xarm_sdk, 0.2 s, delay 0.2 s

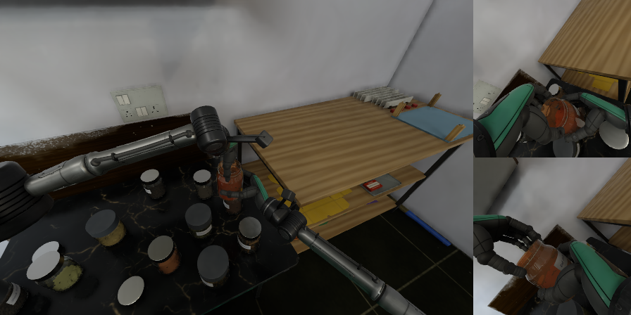R 507 28 907, 18 98 -1, 98 -18 2, 69, tips 17 4 124, 20 88 125, 4 88 125, -13 88 122, -28 91 109. L 505 20 969, 0 0 -100, -99 13 0, 58, tips 16 -11 125, 21 -85 126, 4 -84 126, -13 -77 121, -28 -79 109. Base. Head 0 36. Camera 130 0 1335, 76 0 -66, 0 -100 0
right.set_servo_cartesian([506.6, 27.7, 907.5, 116.5, -88.7, 143.1])
right.set_gripper_position(610)
right.move_thumb(16.6, 4.2, 124.1)
right.move_index(20.4, 88.4, 125.5)
right.move_middle(3.5, 87.7, 125.5)
right.move_ring(-12.9, 88.1, 121.7)
right.move_little(-28.1, 91.0, 108.7)
left.set_servo_cartesian([504.5, 20.4, 968.7, 179.8, -0.2, -97.6])
left.set_gripper_position(518)
left.move_thumb(16.1, -11.2, 124.5)
left.move_index(20.9, -85.2, 125.6)
left.move_middle(3.5, -84.2, 125.7)
left.move_ring(-12.6, -77.0, 121.4)
left.move_little(-27.8, -78.5, 109.0)
base.move(0.0, 0.0, 0.0)
head.move(-0.1, 35.5)

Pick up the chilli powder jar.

right.set_servo_cartesian([506.5, 27.3, 907.7, 121.9, -89.1, 137.8])
right.set_gripper_position(476)
right.move_thumb(18.6, 49.2, 115.1)
right.move_index(20.5, 63.4, 122.5)
right.move_middle(3.8, 72.4, 123.2)
right.move_ring(-12.6, 82.1, 121.6)
right.move_little(-27.8, 88.4, 109.7)
left.set_servo_cartesian([504.2, 20.6, 969.7, 180.1, -0.2, -97.7])
left.set_gripper_position(389)
left.move_thumb(18.9, -55.4, 111.8)
left.move_index(20.0, -58.8, 121.6)
left.move_middle(4.5, -65.6, 121.6)
left.move_ring(-12.6, -76.6, 121.3)
left.move_little(-27.7, -78.4, 109.0)
base.move(0.0, -0.1, 0.0)
